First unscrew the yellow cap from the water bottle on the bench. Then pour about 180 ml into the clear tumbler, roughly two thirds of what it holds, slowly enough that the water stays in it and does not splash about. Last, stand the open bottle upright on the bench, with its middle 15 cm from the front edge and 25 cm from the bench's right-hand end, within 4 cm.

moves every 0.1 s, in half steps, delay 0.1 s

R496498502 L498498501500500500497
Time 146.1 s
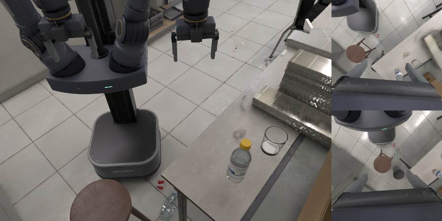C548 R422600403500600500600500504110e362542453 L513614414500600500600500504110e482543486

L501504497495498498500
L503512489489496497496
L511524478480492493500
L520540462469488490496
L524550453462486489500
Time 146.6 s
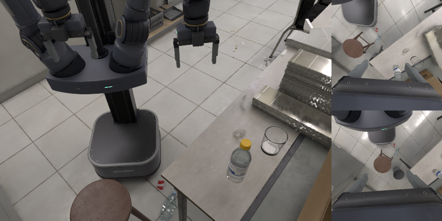C548 R422600403500600500600500504110e362542453 L515618410504599489600497509102e482543487

L525554450457486489497
L527554449455484488500
L528554448454484487497
L527552446456484486500
L528550448456484486500
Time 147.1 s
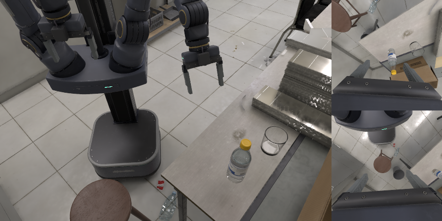C548 R422600403500600500600500504110e362542453 L523633396518586453597493525096e483543485

L528552448454484487500
L529548452454482487496
L530550454456482486500
L527550453457484487500
L526550456462486489500
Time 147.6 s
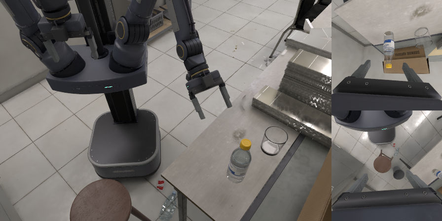C548 R422600403500600500600500504110e362542453 L532649380539555426590496544092e494551463

L523552460467488491500
L519544469477492492500
L512532480485496494500
L504516491
L501504497
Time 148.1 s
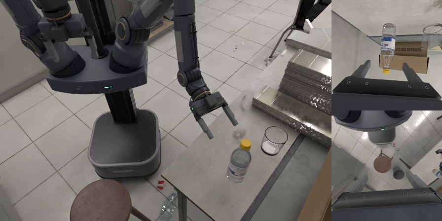C548 R422600403500600500600500504110e362542453 L537659372546538420587500550092e503563447

hold
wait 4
L496496502
hold
L497496504
hold
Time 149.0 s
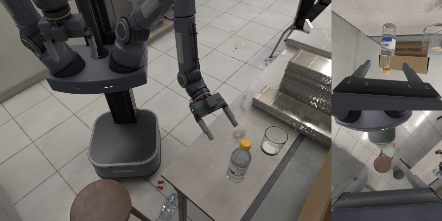C548 R422600403500600500600500504110e362542453 L537659372546538420587500550092e504564446

hold
L502508495
L508520486
L517538472
L523550462
L528552455
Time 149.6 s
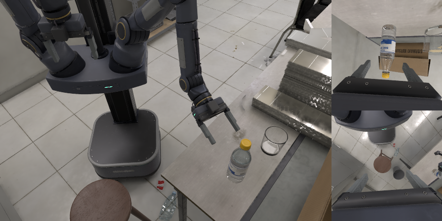C548 R422600403500600500600500504110e362542453 L539664369546538420587500550092e506569442

L530550451498500501496
L529540452
L527532453500500500496
L522522461500498500496
L517516468
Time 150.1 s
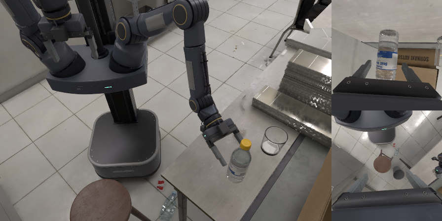C548 R422600403500600500600500504110e362542453 L547677355546538420587500550088e510583432

L512508480500500500496
L505504488
L503498496499500498496
hold
L498498501500500500497
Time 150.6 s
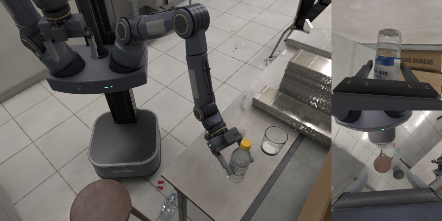C548 R422600403500600500600500504110e362542453 L551680350547537420586500550080e510588429

hold
L496498502500500500496
hold
L499496503500500500496
hold
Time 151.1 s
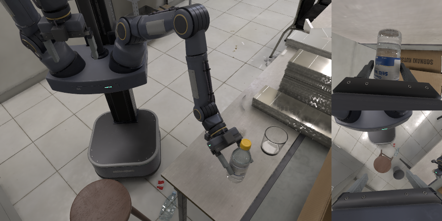C548 R422600403500600500600500504110e362542453 L550680350546537420586500550069e510588429

L498496501500500500496
hold
L498498501499500498496
L499498503
L499498503500500500496
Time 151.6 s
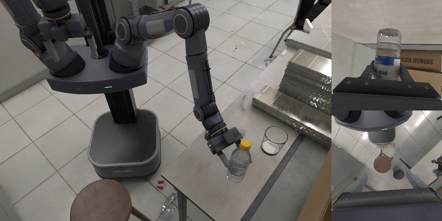C548 R422600403500600500600500504110e362542453 L550680350547537420586500550062e510588429

hold
L499498503500500500496
hold
L498498501500500500496
L498498501500500500505
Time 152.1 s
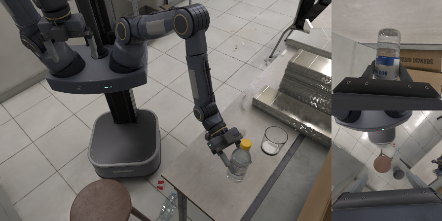C548 R422600403500600500600500504110e362542453 L551680350547537420587500550058e510588429

hold
L498498501500500500505
hold
hold
L499494503
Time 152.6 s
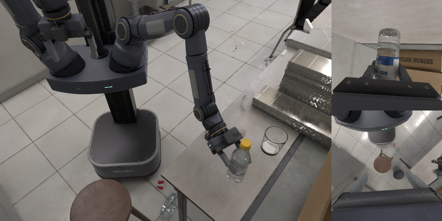C548 R422600403500600500600500504110e362542453 L551680350547537420586500550056e510588429

L499490503
L498482501
L498474501
L496472502
L496474502
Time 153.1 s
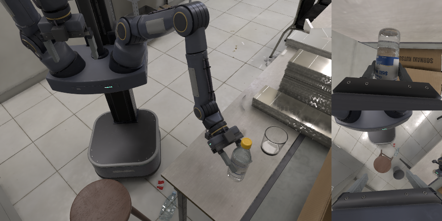C548 R422600403500600500600500504110e362542453 L551678350546537420586500550056e510586430

L498478501
L498484501
L498490501
hold
hold
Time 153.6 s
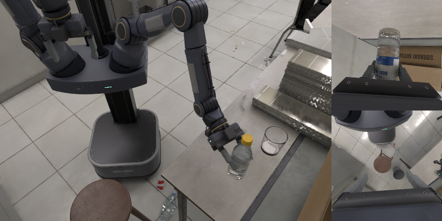C548 R422600403500600500600500504110e362542453 L550674350546537420587500550056e509583431

hold
R503502496500510500494 L482494505
R509504491500522500488 L463492507
R516508480499536498500 L437490510
R523512471499550498482 L415488512
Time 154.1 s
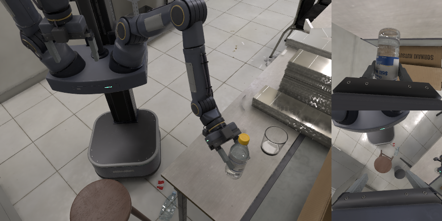C548 R424601401500600500600500492110e365543452 L545674350547537420586500550056e506580430

R527514469500558500500 L401488516500502500500
R527514467500562500491 L397488516
R529516466498564501500 L394488515
R528520464497564499494 L393490513
R528526464499562498500 L394494515
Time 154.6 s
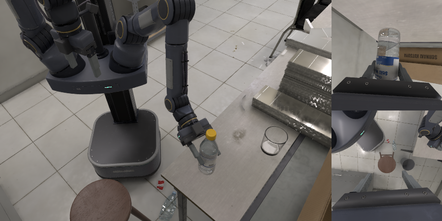C548 R431605392499600500583501445087e375547447 L521671354546538419587500550056e498575427

R528530464499564498494 L392496516
R529530466500564500500 L394496515500502500500
R529532466500562500494 L394498515
R528536464499562498500 L394500515
R526538465497562499494 L397502516
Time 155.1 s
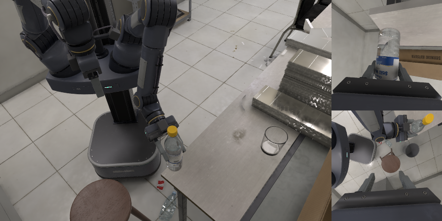C548 R440613382499600501537501407069e388555441 L492671358545538419587500549056e485574420

R529542466498564501500 L395504517499502498500
R530548467500564500497 L395506517
R527548467499560498500 L399506515e442524470
R524542469499554498500 L407504513
R520530478499544498500 L428504510
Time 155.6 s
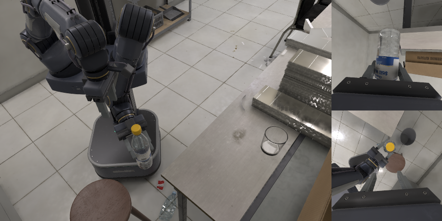C548 R448626372499600500479500402060e399567433 L465673362545537419588499548056e469579411

R511518487499528498500 L456502508
R504508495500514500500 L478498505
R500502500 L492496502
hold
hold
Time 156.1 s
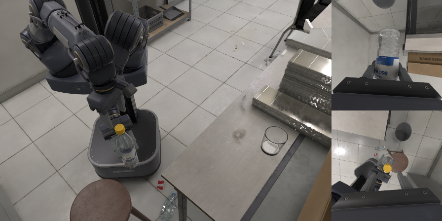C548 R451631368500600501456500410060e403574429 L454674363545537419588500548056e461582408

hold
hold
R496496505
hold
hold
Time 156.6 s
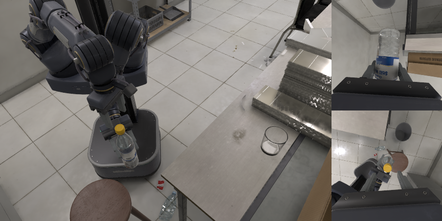C548 R451631368500600501456500410060e403574429 L454674363545537419588500548056e461582408

hold
R496508502500500500497
R496518500
R497530499
R497538499
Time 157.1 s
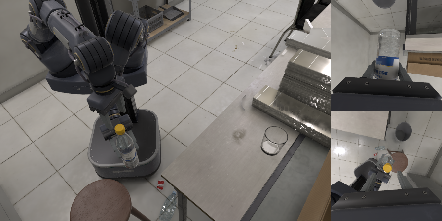C548 R451633368500600501456500410060e403574430 L454674363545537419588500548056e461582408

R498538501497500499489
R498534501
R496526502500500500500
R496518502
R499508503
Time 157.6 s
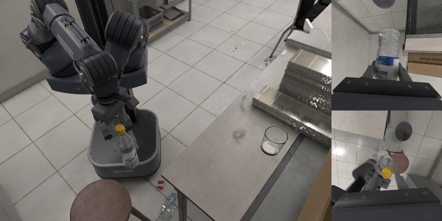C548 R451642367500600500456500410046e403575430 L454674363545537419588500548056e461582408

R499502503
hold
R496498502500500500460
R496498502500500500460
R497498504500500500460
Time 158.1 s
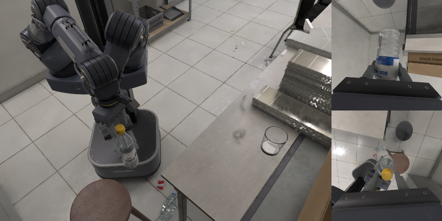C548 R451644367500600500456500410046e404575429 L454674363545537419588500548056e461582408

hold
hold
R498498501499500498465
hold
hold
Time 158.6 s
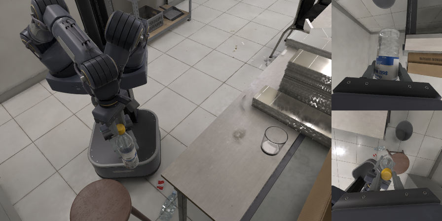C548 R451644367500600500456500410030e403575429 L454674363545537419588500548056e461582408

R498498501500498500500
R498498501500490500500
R499498503499480498500
R497498504497468499500 L496496502498504501500
R499498503500458500500
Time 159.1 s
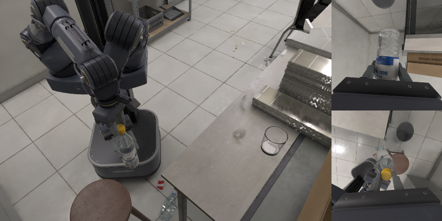C548 R451644367500600500462500408030e403575429 L454674363546537419587499549056e461582408

R499498503500444500500
R498498501500434500500 L496498502500504500500
R497498504499418498500
R499496503501402497500
R499496503502394499500
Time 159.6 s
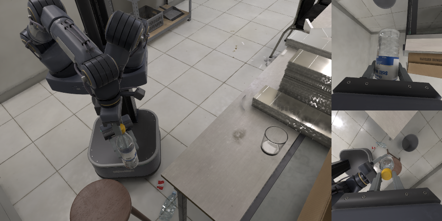C548 R451644367499600499516500401030e402574428 L454674363544537418588500548056e462582408

R499496503502392499500
R497496504502394499500
R498496505502396499500
R498496505502396499500
R498496505503394501500
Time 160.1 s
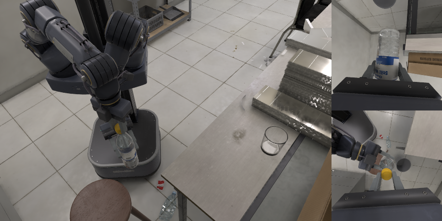C548 R451644367500600498592500461030e398574425 L454674363544537418588500547056e461582408

R497496504503394501500
R496496505504394500500
R496496505503394501500
R496496505503396501500 L500498500
R496496505503394501500
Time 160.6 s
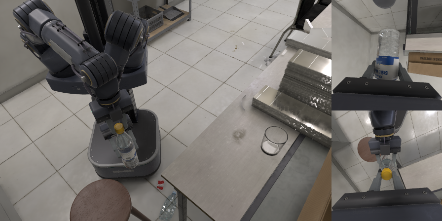C548 R451643367500600499576501565030e394575421 L453674363544537418588499547056e461582408

R495496503503394501500
R495496503503396501500
R495496503503396501500
R495496503501396502500
R495496503501394502500
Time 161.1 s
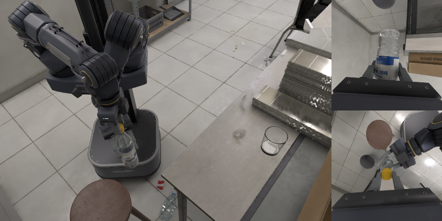C548 R451643367501600499497501600030e391576419 L453674363544538418588499547056e461581409

R495496503501396502500 L501498502498500501500
R495496503501394502500
R495496503501392502500
R494496501501394502500
R494496501501392502500
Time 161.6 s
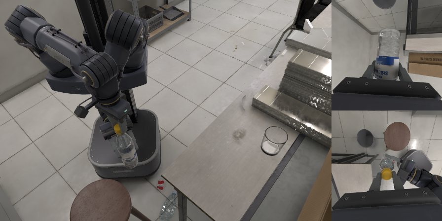C548 R451643368501600500409501542030e389578415 L453674363544538418588499547056e462581409

R496498502498396501500
R499500503498396501500
R498498501500394500500
R498498501500406500500
R496498502500426500500
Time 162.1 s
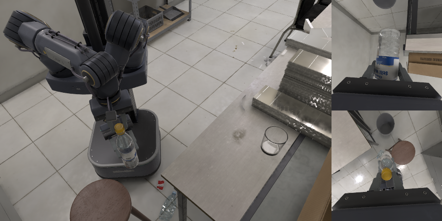C548 R451643367500600500411500455030e388580413 L454674363544538418588500547056e462582409

R497496504500456500500
R497492504500484500500 L498496501500498500500
R499490503
R499492503
L499496503
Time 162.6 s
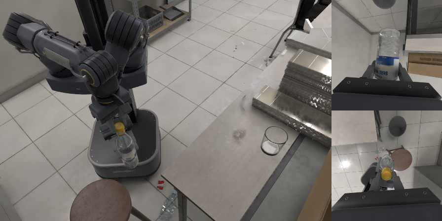C548 R451641367499600500432500427030e387580413 L454674363544538419588500548056e461582409

hold
hold
R498488501
R496478502
R497464504500502500500
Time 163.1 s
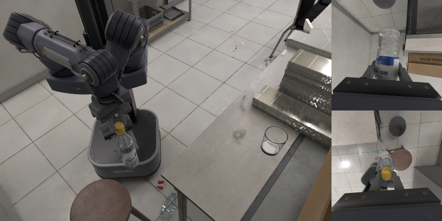C548 R451640367499600500432500427030e387580413 L454674363544538419588500548056e462581409

R499456503500506500500 L499496503
R499462503500518500500 L510496501496498502500
R497476504500532500500 L527498499495496507500
R498486501500546500500 L549498498493494513500
R499494503500554500500 L567496497491492516500
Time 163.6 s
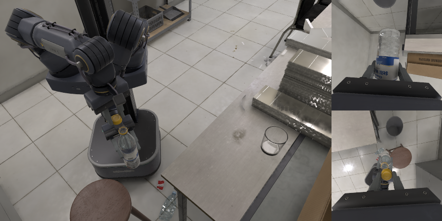C548 R451631367500600500420500440030e389579415 L458674363544537419587504550056e466581409

R499500503500556500500 L579496495488490520500
R497498504500556500500 L584494495487488521500
R496498502500556500500 L584494495487488521500e571498525
R496498502500556500500 L582496496488488520500e568498529
R497500504500556500500 L581496494488488520500
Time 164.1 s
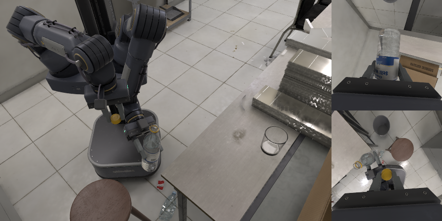C548 R451631367500600500401500484030e390578416 L478674361545537419579524556056e481580414

R496498502500556500500 L581496494488488520500
R497498504499556498500 L582498496488488520500
R497498504498556501500 L582500496488490520500
R496498502500556500500 L582502496487490521500
R499498503500556500500 L584502495487488521500
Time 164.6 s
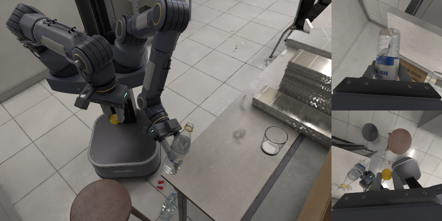C548 R451631367500600500407500537030e390577417 L501674359547538420566545560056e496579423

R496498502500556500500 L579502495487488518500
R497498504500556500500 L580500497486488519500
R496498502500556500500e501504497 L582500496487488521500
R497498504500556500500 L582502496487488521500
R496500502500558500500 L584504495487488521500
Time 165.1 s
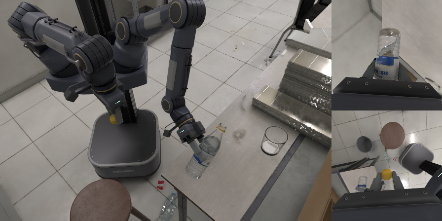C548 R451631367500600500444500583030e391576418 L527676357548537421546566559056e510583433

R496498502500556500500 L579506495488490520500
R496498502500556500500 L582506496487488521500
R496498502500556500500 L580508497487488521500
R497498504500556500500 L579508495486488519500
R497498504500556500500 L579508495486488519500
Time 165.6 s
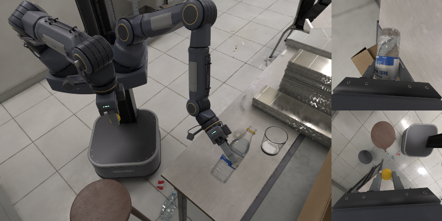C548 R451631367500600501494499600030e392576419 L550679355549538422525580554056e520590440

R497498504500558500500 L576508497487488521500
R497498504500556500500 L567504497487490518500
R496498502500556500500 L547498495488492516500
R496498502500556500500 L529494495490492515500
R496498502500554500500 L511492496492494511500
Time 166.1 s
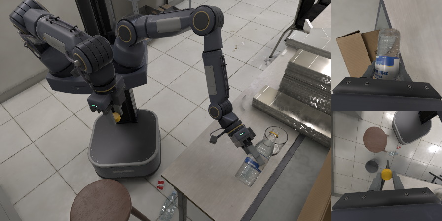C548 R451631367500600501542499591030e392575420 L568682353550538422506588547056e525597444

R496498502497550499500 L501490497493496508500
R497498504497538499500 L497490499493496508500
R497500504500524500500 L498492501
R497500504500512500500
R496498502500504500500 L497494499498500501500
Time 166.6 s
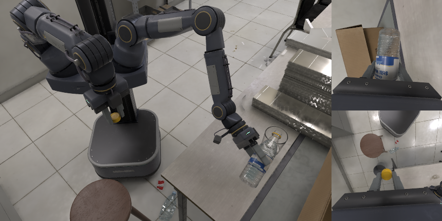C548 R451631367500600500574500567030e393574421 L570681352551538422497591542056e526598446

hold
hold
R497500504
hold
hold
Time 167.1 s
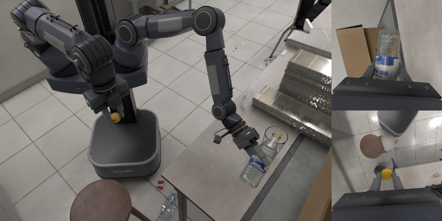C548 R451631367500600500575500566030e393574421 L570681352550538422497591542056e526598446

hold
hold
hold
hold
hold
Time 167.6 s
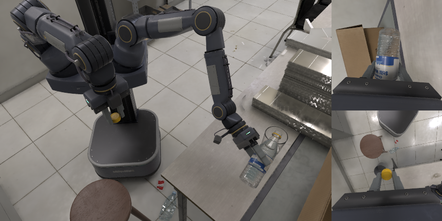C548 R451631367500600500575500566030e393574421 L569681352550538422497591542056e526598446

hold
L498492501497498504500
L499490498495496507500
L499488498493496508500
L500490500493496508500
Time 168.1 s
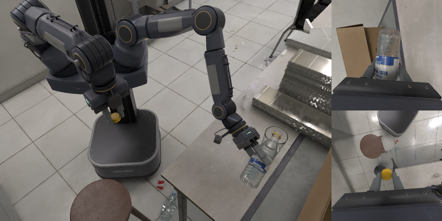C548 R451631367500600500575500566030e393574421 L570680351550538422493591540056e526598446

L500488500493496508500
L499488498495496507500
L499490498497496506500
L500490500496498505500
L500490500496498505500
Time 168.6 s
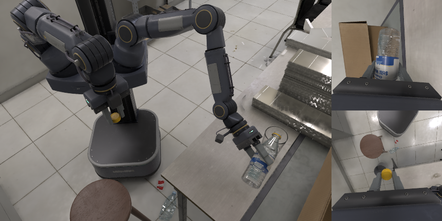C548 R451631367500600500575500566030e393574421 L570679351551538423485592536056e527597447

L501492502496498505500
L500492500496498505500
L500492500496498505500
L500490500496498505500
L498490501496498505500
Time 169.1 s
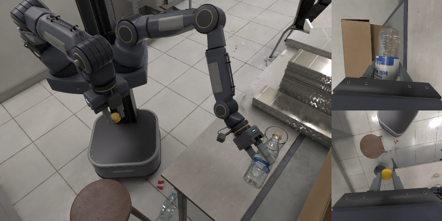C548 R451631367500600500575500566030e393574421 L571677350550538422480593532056e527598448

hold
hold
L498494501498498501500
L498492501
hold
